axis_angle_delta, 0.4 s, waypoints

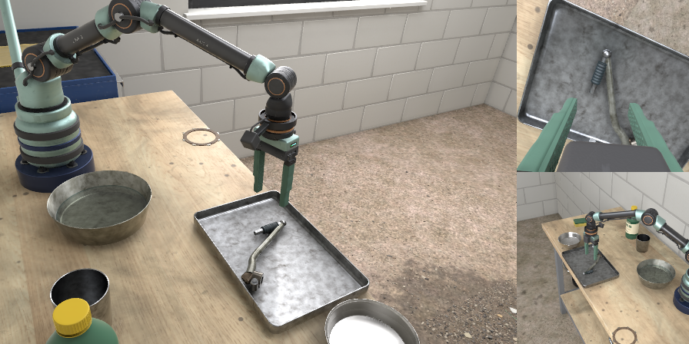R 353 -436 119, 1 -1 -100, 32 -95 1, 57. Camera -48 -1026 619, 45 72 -54, 87 -49 7

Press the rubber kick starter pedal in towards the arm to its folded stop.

done
